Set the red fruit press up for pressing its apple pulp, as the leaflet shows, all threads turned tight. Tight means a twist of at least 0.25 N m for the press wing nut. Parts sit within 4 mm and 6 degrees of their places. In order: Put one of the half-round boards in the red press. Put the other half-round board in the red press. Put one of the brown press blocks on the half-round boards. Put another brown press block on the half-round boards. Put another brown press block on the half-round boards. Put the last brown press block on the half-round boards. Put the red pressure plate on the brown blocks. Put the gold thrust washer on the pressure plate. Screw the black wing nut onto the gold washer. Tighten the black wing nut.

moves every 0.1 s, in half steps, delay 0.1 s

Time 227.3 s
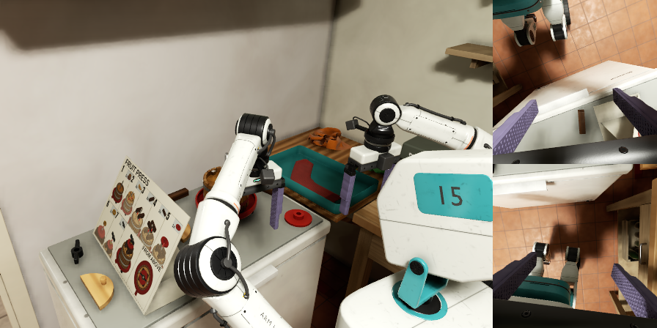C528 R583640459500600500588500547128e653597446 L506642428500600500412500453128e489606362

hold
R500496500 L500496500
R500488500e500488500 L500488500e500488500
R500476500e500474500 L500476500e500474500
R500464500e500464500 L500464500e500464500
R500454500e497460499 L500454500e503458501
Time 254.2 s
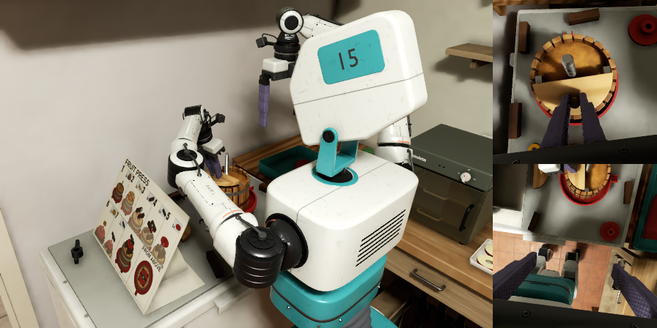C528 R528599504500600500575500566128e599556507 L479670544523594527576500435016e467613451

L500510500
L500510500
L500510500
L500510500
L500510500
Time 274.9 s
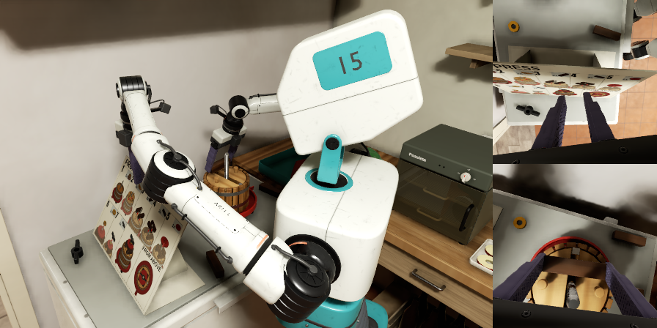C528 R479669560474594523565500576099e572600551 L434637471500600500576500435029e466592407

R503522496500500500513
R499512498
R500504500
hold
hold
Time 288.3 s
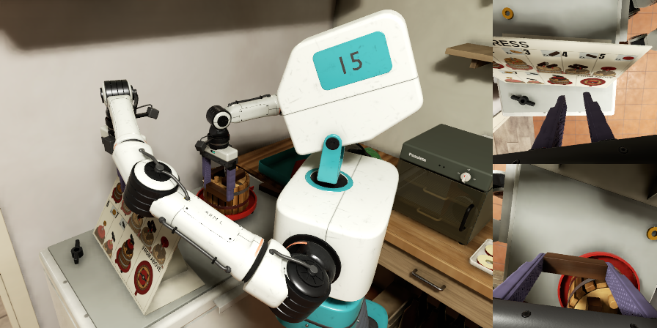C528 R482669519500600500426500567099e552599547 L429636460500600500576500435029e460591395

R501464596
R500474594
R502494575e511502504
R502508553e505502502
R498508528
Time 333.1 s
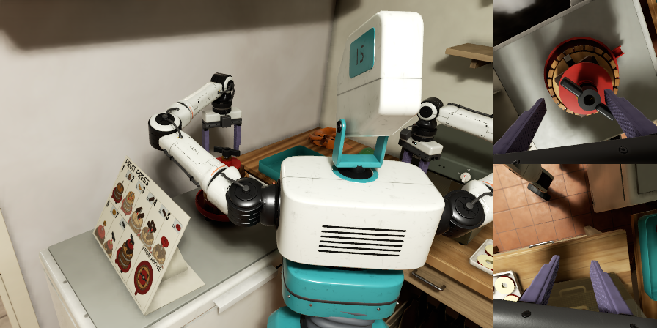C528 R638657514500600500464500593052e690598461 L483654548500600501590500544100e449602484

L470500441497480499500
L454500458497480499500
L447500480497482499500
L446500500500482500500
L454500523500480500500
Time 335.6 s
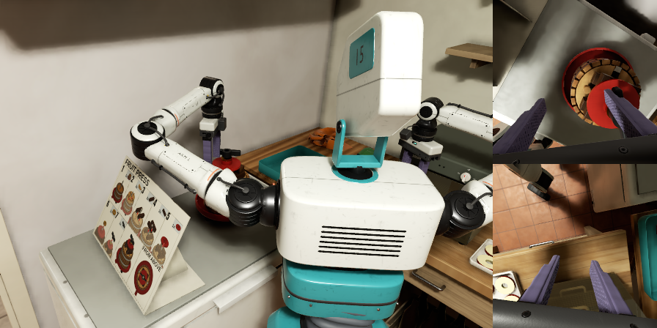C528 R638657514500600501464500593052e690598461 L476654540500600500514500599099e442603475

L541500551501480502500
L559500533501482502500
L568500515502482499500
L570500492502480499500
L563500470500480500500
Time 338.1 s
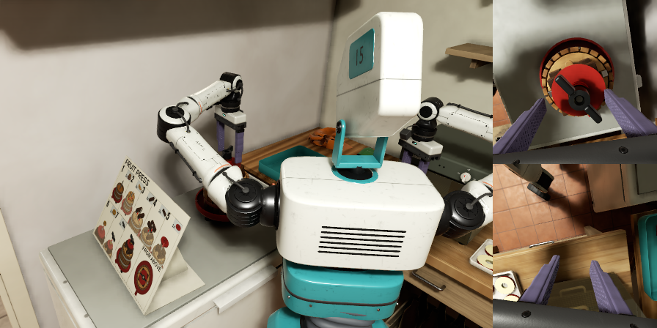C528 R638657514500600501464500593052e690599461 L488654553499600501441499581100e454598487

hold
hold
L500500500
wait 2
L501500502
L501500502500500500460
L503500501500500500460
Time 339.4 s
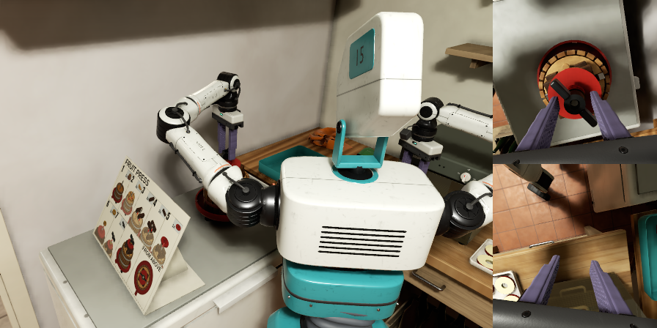C528 R638657514500600501464500593052e690599461 L487654553499600501441499581033e454598487

hold
L500500500500506500500
L500500500500536500500
L500500500500566500500
L500500500500580500500
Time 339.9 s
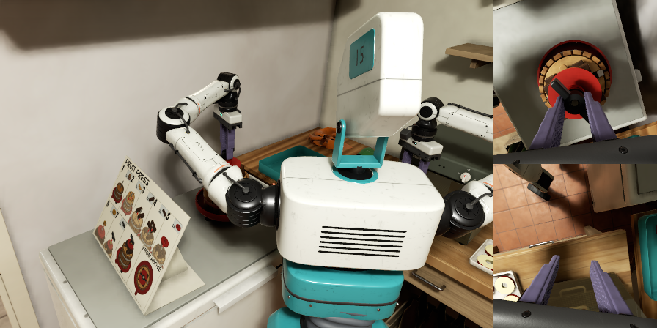C528 R638657514500600501464500593052e690599461 L487654553499600501458499591033e454599487

L500500500500584500500e501500502
L500500500498584501500
L500500500498584501500
L500500500500584500500
L498500501500584500500
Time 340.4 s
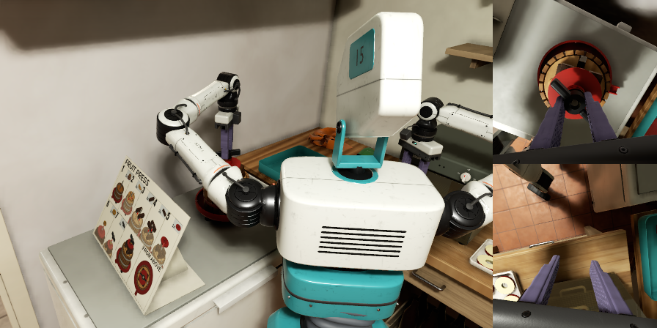C528 R638657514500600500464500593052e690599461 L487654553500600501542499591033e453600487

L500500500500584500500
L500500500500580500500
L500500500500560500500
L500500500500538500500
L498500501500530500500e503492501
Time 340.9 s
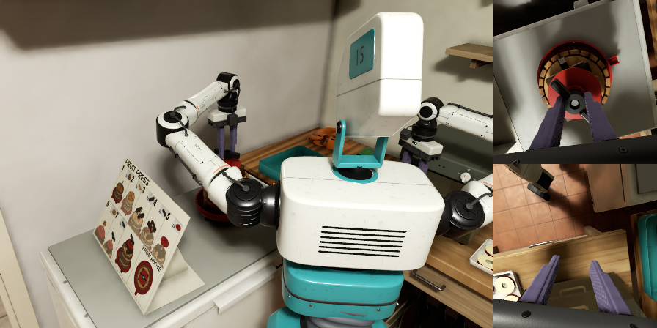C528 R638657514500600501464500593052e690599461 L487654553500600501586500552033e453602488

L498500501500528500500
L498500501501528502500
L500500500501530502500
L500500500501530502500
L500500500500530500500
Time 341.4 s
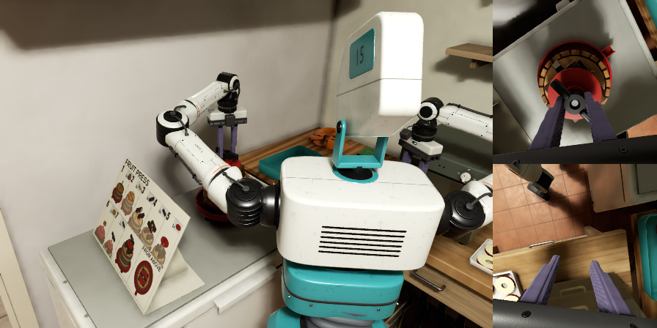C528 R638657514500600500464500593052e690598461 L487654553500600501596500527033e453601487

L500500500500532500500
L500500500500530500500
L500500500500524500500
L500500500500520500500
L500500500500518500500
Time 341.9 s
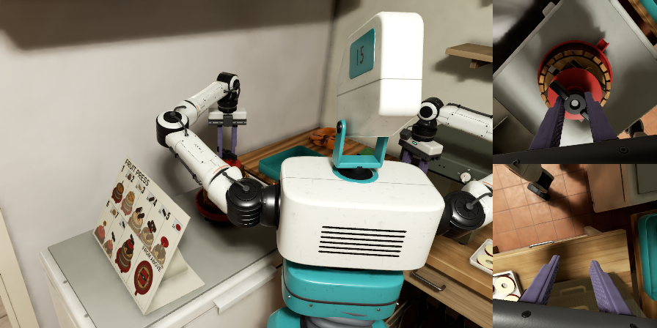C528 R638657514500600500464500593052e690598461 L487654553500600501600500509033e453602488

L500500500500518500500
L500500500500500500500
hold
hold
hold
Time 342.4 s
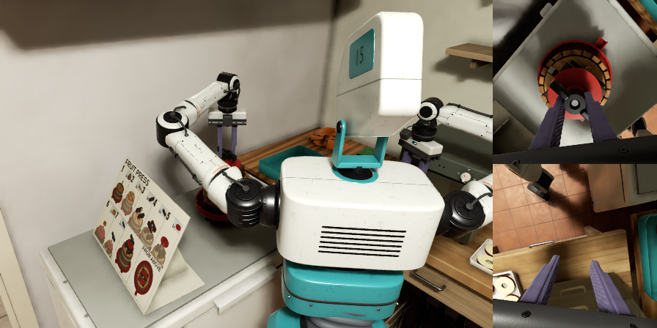C528 R638657514500600501464500593052e690598461 L487654553500600501600500507033e453602488

hold
L500500500500500500525
hold
hold
hold
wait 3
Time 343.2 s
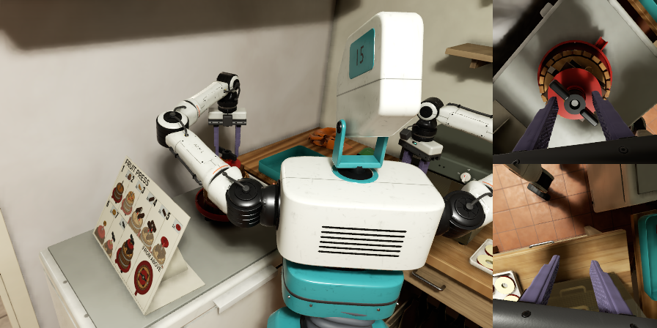C528 R638657514500600501464500593052e690598461 L487654553500600501600500507058e453602488

L500486500
L500464500
L500448496
L500442491
L496448466
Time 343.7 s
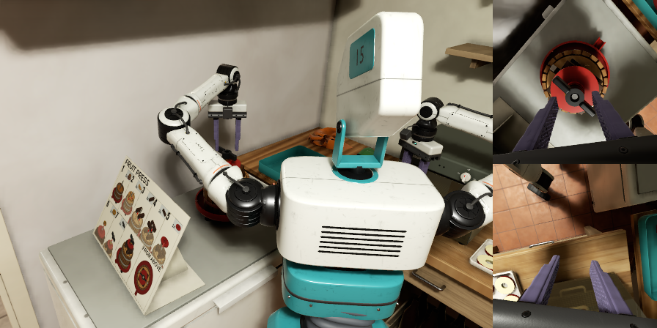C528 R638657514500600500464500593052e690598461 L487644552500600501600500507058e455598488

L493458432e466480459
L489472407e449482438
L490484395e446496438
L493492392497500499500e449510438
L493494394
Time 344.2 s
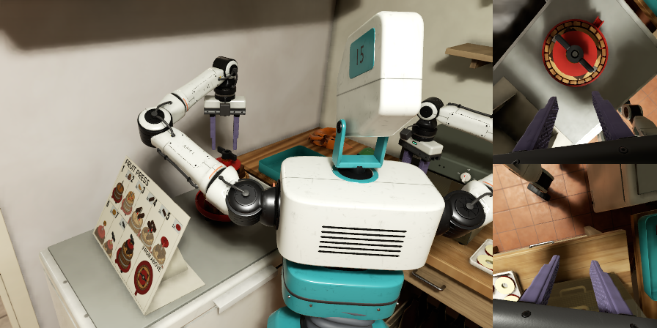C528 R638657514500600500464500593052e690598461 L486637528500600502600500507058e442596472

L494496407
L495496424
L497498450
hold
hold
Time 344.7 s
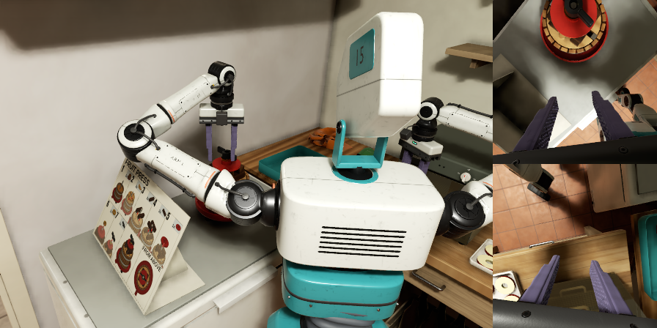C528 R638657514500600501464500593052e690599461 L485636511500600501600500507058e436600463

hold
hold
hold
hold
L500500500
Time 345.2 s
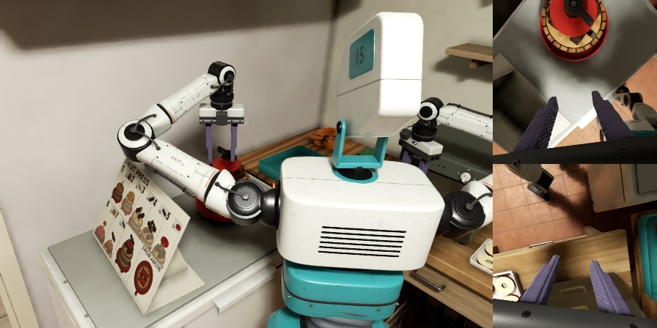C528 R638657514500600501464500593052e690599461 L485636511500600500600500507058e436600463

hold
hold
hold
hold
hold
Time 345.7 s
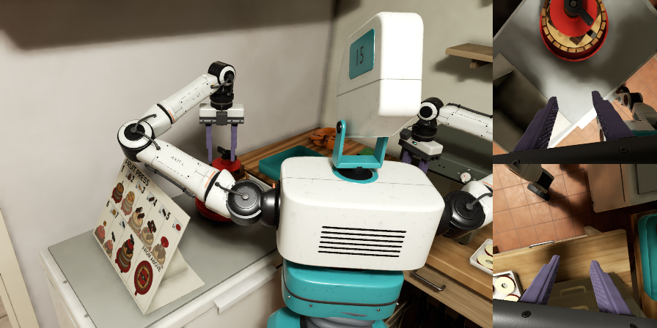C528 R638657514500600501464500593052e690599461 L485636511500600500600500507058e436600463

done
